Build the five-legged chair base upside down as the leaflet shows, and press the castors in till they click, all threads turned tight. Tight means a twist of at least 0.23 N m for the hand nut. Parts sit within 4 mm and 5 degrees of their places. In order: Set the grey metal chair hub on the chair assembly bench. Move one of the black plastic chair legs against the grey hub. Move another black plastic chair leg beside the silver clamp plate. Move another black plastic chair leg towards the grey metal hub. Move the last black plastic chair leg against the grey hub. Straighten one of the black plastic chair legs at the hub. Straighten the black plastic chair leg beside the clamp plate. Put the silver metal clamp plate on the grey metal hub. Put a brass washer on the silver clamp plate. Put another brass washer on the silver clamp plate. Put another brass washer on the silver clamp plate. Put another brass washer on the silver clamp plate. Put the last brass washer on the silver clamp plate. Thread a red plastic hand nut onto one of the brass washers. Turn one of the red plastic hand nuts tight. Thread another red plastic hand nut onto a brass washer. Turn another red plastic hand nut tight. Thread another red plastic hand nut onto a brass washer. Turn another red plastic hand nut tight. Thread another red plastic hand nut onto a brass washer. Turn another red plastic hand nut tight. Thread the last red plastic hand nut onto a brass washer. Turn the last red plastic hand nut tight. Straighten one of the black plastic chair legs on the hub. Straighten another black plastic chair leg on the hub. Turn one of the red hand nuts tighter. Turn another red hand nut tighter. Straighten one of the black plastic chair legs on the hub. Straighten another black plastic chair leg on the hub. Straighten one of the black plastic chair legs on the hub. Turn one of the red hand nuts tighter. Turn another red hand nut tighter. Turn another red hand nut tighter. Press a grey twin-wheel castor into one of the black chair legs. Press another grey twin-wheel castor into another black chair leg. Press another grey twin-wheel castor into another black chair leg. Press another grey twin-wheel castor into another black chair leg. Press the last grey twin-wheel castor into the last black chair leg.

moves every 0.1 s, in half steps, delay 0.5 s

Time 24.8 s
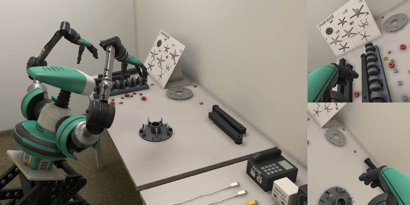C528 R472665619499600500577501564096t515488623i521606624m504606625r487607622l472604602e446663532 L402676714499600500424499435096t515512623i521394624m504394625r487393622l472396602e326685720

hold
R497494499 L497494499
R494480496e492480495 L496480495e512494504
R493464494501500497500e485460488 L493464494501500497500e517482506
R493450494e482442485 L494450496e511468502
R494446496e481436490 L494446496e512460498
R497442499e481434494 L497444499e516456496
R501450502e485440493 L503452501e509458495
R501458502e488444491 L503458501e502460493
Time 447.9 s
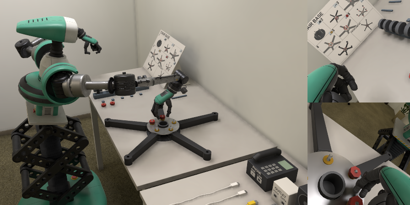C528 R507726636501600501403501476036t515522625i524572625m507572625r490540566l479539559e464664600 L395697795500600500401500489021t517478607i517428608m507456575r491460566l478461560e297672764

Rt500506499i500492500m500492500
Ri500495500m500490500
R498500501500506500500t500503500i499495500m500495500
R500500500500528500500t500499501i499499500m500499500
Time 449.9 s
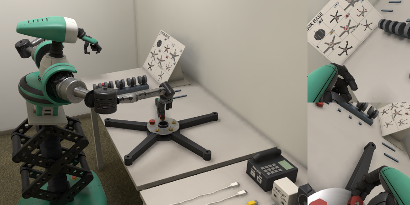C528 R506727637499600499503501600021t516529624i524563625m506565625r491541558l479541552e447665564 L395697795501600500401501489021t517478607i517428608m507456575r491460566l478461560e297672764

R503492501501584497500e503506503
R503492501502590499500
R503492501502598499500
R503492501500606500500
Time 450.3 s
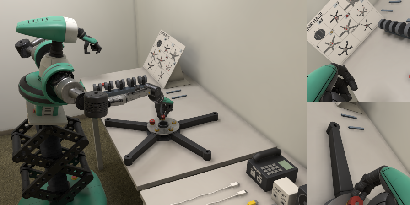C528 R506728637499600500557501582021t516529624i524563625m506565625r490542556l478542551e438664556 L395697795500600500401501489021t517478607i517428608m507456575r491460566l478461560e297672764

R502494499500614500500e565480572
R502494499500618500500
R499494498501618502500e563480596
R499496498499618503500
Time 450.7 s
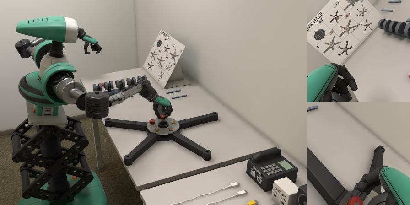C528 R506728637499600500594501534021t515528624i524563625m506565625r490542556l478542551e439665556 L395697795500600500401500489021t517478607i517428608m507456575r491460566l478461560e297672764

R499496498499618503500e545496594
R497498499500618504500e534494588
R495500498500616504500e525472587
R493500498498596505500e516466573
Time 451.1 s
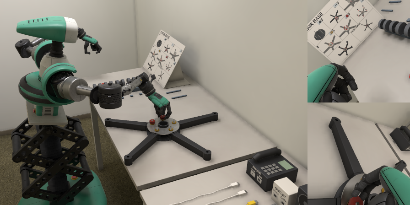C528 R507727637500600501585500447021t514528624i524563625m506565625r490542556l478542551e452662570 L395697795500600501401500489021t517478607i517428608m507456575r491460566l478461560e297672764

R496498500497572503500e507478549
R496498500499556503500
R494500500501552502500e504492528
R494502500501544502500e499464537
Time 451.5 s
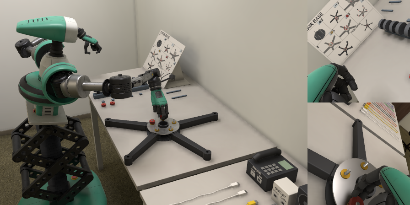C528 R507727637501600501516501401021t514529624i524563625m506565625r490542556l478542551e461661588 L395697795500600501401501489021t517478607i517428608m507456575r491460566l478461560e297672764

R494500500501524502500
hold
Rt500522492m500490496r500501500
hold
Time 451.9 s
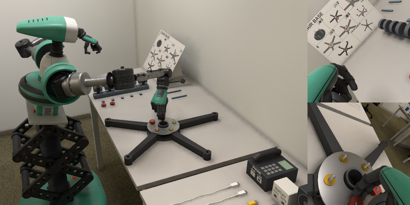C528 R507727637501600500464500407021t515528624i524563625m506565625r490542556l478542551e463657599 L395697795500600500401500489021t517478607i517428608m507456575r491460566l478461560e297672764

Rt500514496i499494498m500494498
Rt500502500i500499500m500499500r500499500
Rt500499500i500501500m499501500
Rt500499500i500501500m499501500
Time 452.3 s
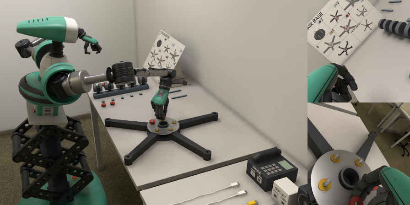C528 R507727637501600500450500413021t516528624i524563625m506565625r490542556l478542551e463652604 L395697796500600500401500489021t517478607i517428608m507456575r491460566l478461560e297672764

Rt500499500i500502500m500502500
Rt499498500i500502500m500503500
Rt499495500i499506500m500505500r500499502l500499502
Rm500504500r500499504
Rt499498500i500504500l501498505
Rr500500506l500499503
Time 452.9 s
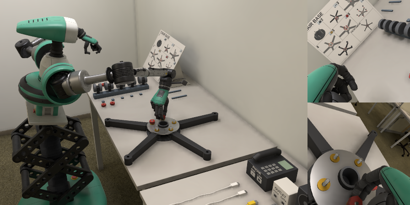C528 R506727637501600500450500413025t516526624i524565625m506566625r490541556l478542551e463652604 L395697795500600500401501489021t517478607i517428608m507456575r491460566l478461560e297672764

R502498499500490500500l500500503
R504494500500466500500r500500504l500500502
R506490500500438500500e491472486
R504488500500412500500r500500502l500500501
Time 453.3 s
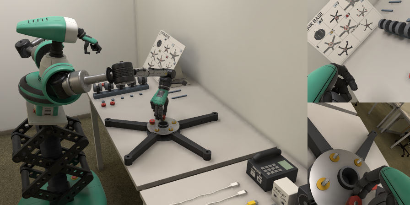C528 R506727637500600500450500413035t515521624i523571625m506571625r490540559l478541553e463652604 L395697795500600500401501489021t517478607i517428608m507456575r491460566l478461560e297672764

R502488499499398498500r500500501l500500501
R500492500499392498500e481490430
R498492501499392498500e479514414
R501492502501392497500e473534399
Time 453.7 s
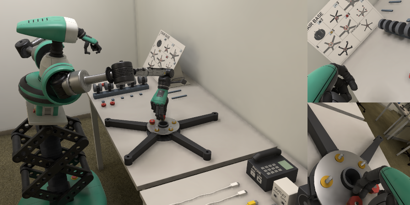C528 R507726637500600500465500406035t515521624i524571625m506571625r490540565l478540557e463651603 L395697795500600500401500489021t517478607i517428608m507456575r491460566l478461560e297672764

R501494502501392497500l501499501e464540396
R500494500499392498500e456542397
R499496498499392498500
R499496498499394498500
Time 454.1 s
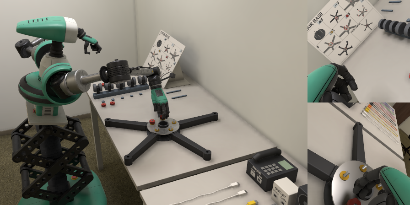C528 R507724637500600500538500408035t515521624i524571625m506571625r490540566l478540558e459646594 L395697796501600500401501489021t517478607i517428608m507456575r491460566l478461560e297672764

R499498498500394500500
R499500498500396500500
R501502497502402499500
R501504497502410499500
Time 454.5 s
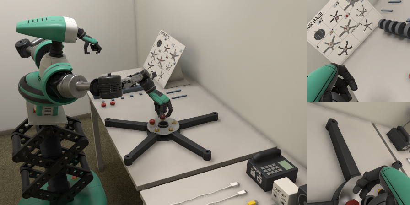C528 R507724637499600499593500462035t515521624i524571625m506571625r490540566l479539559e452653573 L395697795500600500401501489021t517478607i517428608m507456575r491460566l478461560e297672764

R503504497502414499500
R503504497501418502500
R501504497501418502500
R502506499501416502500e525512523
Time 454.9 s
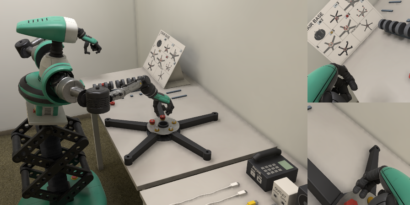C528 R507724637499600499596501529035t515521624i524571625m506571625r490540566l479539559e441661558 L395697795501600500401501489021t517478607i517428608m507456575r491460566l478461560e297672764

R502508499501408502500
R500512500501402502500
R499506503503432501500
R499502503501472502500
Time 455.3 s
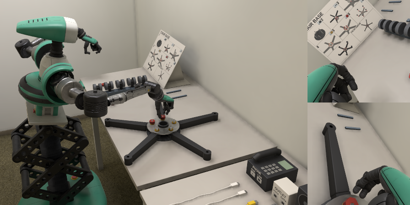C528 R507725637500600499559501581035t515521624i524571625m506571625r490540566l479539559e438663556 L395697795501600500401501489021t517478607i517428608m507456575r491460566l478461560e297672764

hold
R499500498500500500500
hold
hold
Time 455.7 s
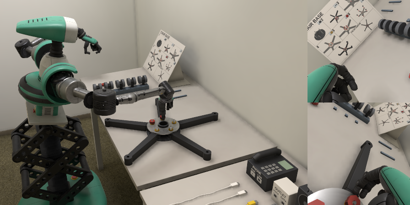C528 R507726637500600500490500600035t515521624i524571625m506571625r490540566l479539559e446666563 L395697795500600500401501489021t517478607i517428608m507456575r491460566l478461560e297672764

R500502500t500502500i500499500m500498500
R497504499500498500500t500508500i500493500m500495500
R497504499i500490500
R499502498500504500500t500505500i500496500m500495500
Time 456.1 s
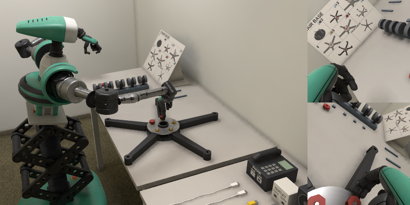C528 R507726637500600500485500599035t515521624i524571625m506571625r490540566l479539559e448666565 L395697795501600500401501489021t517478607i517428608m507456575r491460566l478461560e297672764

R500500500500528500500t500499500i500501500m500495500
R500500500500554500500t500502500i499498500m501500500
R499498498500574500500t501511497i499493498m500497498r500500499l500500499
R499498498500584500500t502521494i498488497m500493497r500500497l500500497
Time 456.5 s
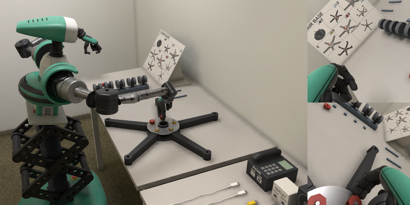C528 R507727637500600500484500599027t515526624i524567625m506568625r490540566l479539559e448666565 L395697795501600500401501489021t517478607i517428608m507456575r491460566l478461560e297672764

R498498501502586499500t504525491i498485495m499489495l501500497
R499496503502584499500r500500497
R499496503502584499500t505524491i497485495m499490496r500500497l501501498
R500496504502586499500l500500498e499492498
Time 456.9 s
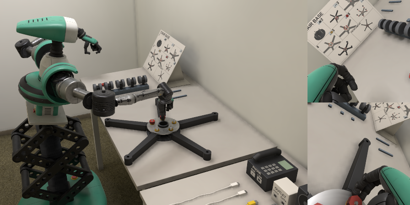C528 R507728637500600499510501599025t514527625i524566626m507566625r490540566l479539559e445666562 L395697796500600500401501489021t517478607i517428608m507456575r491460566l478461560e297672764

R500494504502590499500t506524492r500500497l500500498
R501494504502594499500l500500498
R501496504502602499500r500501497l500501498
R501496504500610500500
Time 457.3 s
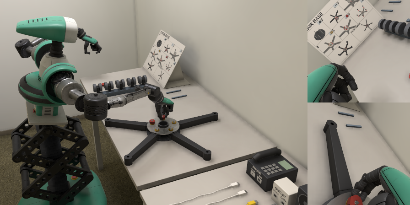C528 R507728636499600499566501575020t513530624i525565625m506564624r490540563l479539556e438667555 L395697795500600500401501489021t517478607i517428608m507456575r491460566l478461560e297672764

R501496504500616500500
R501498504501618502500t507525491r500501498l500501499e567486590
R501498504499616503500
R501500502499616503500e553492598
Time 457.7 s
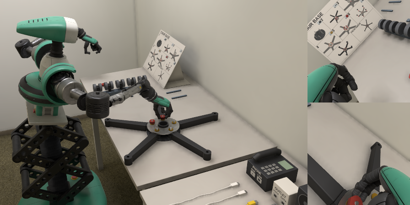C528 R506728636499600501598501519020t513529624i523565625m505563624r490540559l479540553e440665557 L395697795500600501401501489021t517478607i517428608m507456575r491460566l478461560e297672764

R501500502499616503500t508526491r499501499l500501499
R501502502500616504500e534492588
R498504501500616504500e525472585
R498502501498606505500e515462575
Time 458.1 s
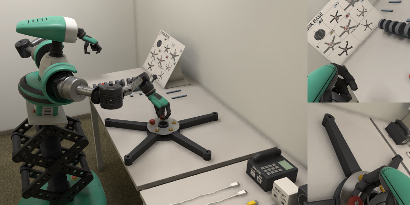C528 R506728636500600502586501449020t512529624i523564625m505563624r490541557l479541552e452663571 L395697795500600500401501489021t517478607i517428608m507456575r491460566l478461560e297672764

R498502501500566504500
hold
R500502500501504502500
Ri498485495m500492497r500501500
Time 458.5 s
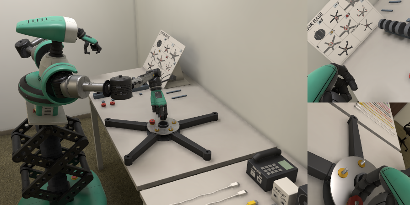C528 R506728637501600501509501400020t513529624i523564625m505563624r490542556l478542551e461663589 L395697795501600501401501489021t517478607i517428608m507456575r491460566l478461560e297672764

hold
Rt505518494i499489497m500495498
Rt501505499i500497500m500498500r500499500
Rt500499500i500501500m500501500
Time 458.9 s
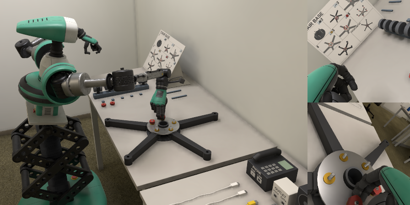C528 R506727637501600500470501405020t514529624i523565625m505563624r490542556l478542551e463658598 L395697796500600500401501489021t517478607i517428608m507456575r491460566l478461560e297672764

Rt500499500i499501500m500501500
Rt500499500i499502500m500502500
R498502501t501498500i500502500m500502500
Rt501494500i500506500m500507500r500500502l500499501
Rt501493500m500508501r500499504l500499503
Rt501496500m501505501r500497504l501497504
Rr500499506l501498505
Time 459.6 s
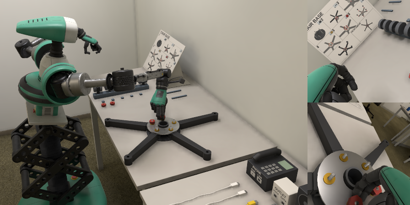C528 R506727637501600500470500405024t513527624i523566626m505565624r490542556l478542551e463658598 L395697795501600500401501489021t517478607i517428608m507456575r491460566l478461560e297672764

Ri501502500m501501500l500500502
Rr500501503l500500502
R500494500r500500502l500500502
R499480498i500502500r500500502e498476505
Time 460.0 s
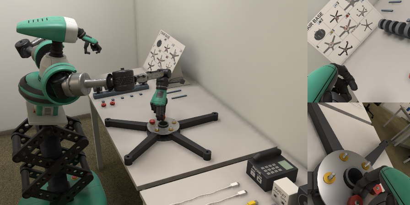C528 R506728637500600500470500405037t514521624i523572626m505572625r490541559l478541553e463658599 L395697795501600500401501489021t517478607i517428608m507456575r491460566l478461560e297672764

R499464498r500500502l501500502e496464506
R500448500e495466504
R500444500498500501500e492468501
R500448500i500499500l500500501e491462505
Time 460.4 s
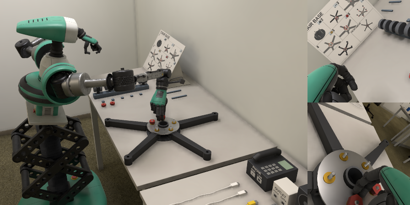C528 R506728637500600500470500405038t515520624i524572625m506573625r490540564l478540557e464658599 L395697795501600500401501489021t517478607i517428608m507456575r491460566l478461560e297672764

R499462498e495472504
R500478500e496488501
R500492500e498496501
hold
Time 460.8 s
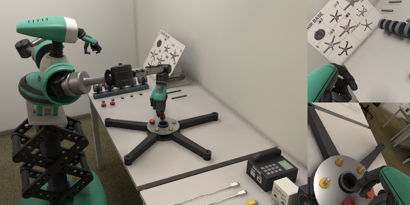C528 R506721637500600500470500405039t515520624i524574625m506573625r490540566l479539559e463653599 L395697795500600500401500489021t517478607i517428608m507456575r491460566l478461560e297672764

hold
B499499500
B496493500
B491484500
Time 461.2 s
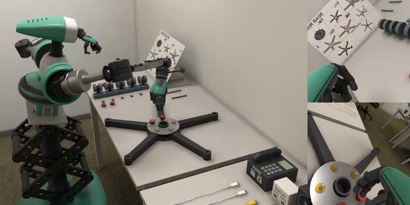C528 R506712637500600500470500405038t515520624i524573625m506573625r490540566l479539560e461647599 L395697795501600500401501489021t517478607i517428608m507456575r491460566l478461560e297672764

B485473500
B479465500
B476460500
B476459500
